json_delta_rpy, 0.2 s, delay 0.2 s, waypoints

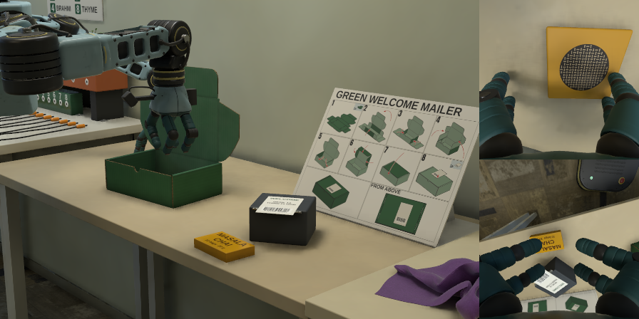R 333 -361 199, 0 0 -100, -9 100 0, 36, tips 19 -26 110, 19 26 110, -19 26 111, -19 -26 110. L 515 382 27, -1 1 -100, -78 63 2, 112, tips 19 70 129, 19 -71 128, -19 -71 128, -19 70 129. Base. Camera -59 -1722 524, 35 91 -23, 93 -37 -1

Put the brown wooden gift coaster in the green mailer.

{"right": {"position": {"x": -0.8, "y": -0.7, "z": 0.2}, "rotation": {"roll": -0.4, "pitch": -0.1, "yaw": 0.0}, "grip": 0.33, "thumb": {"thumb_x": 0.0, "thumb_y": -0.9, "thumb_z": -0.6}, "index": {"index_x": 0.0, "index_y": 0.1, "index_z": -0.1}, "middle": {"middle_x": 0.0, "middle_y": 0.2, "middle_z": 0.0}, "ring": {"ring_x": 0.0, "ring_y": -0.5, "ring_z": -0.1}}, "left": {"position": {"x": -42.2, "y": 4.1, "z": -1.9}, "rotation": {"roll": -0.6, "pitch": -0.6, "yaw": -0.4}, "thumb": {"thumb_x": -0.1, "thumb_y": 1.7, "thumb_z": -0.9}, "index": {"index_x": 0.0, "index_y": 0.0, "index_z": -0.5}, "middle": {"middle_x": 0.0, "middle_y": 0.0, "middle_z": -0.5}, "ring": {"ring_x": 0.0, "ring_y": 1.4, "ring_z": -0.8}}, "base": {"forward": 0.9, "left": 0.1, "turn_left": -0.1}}
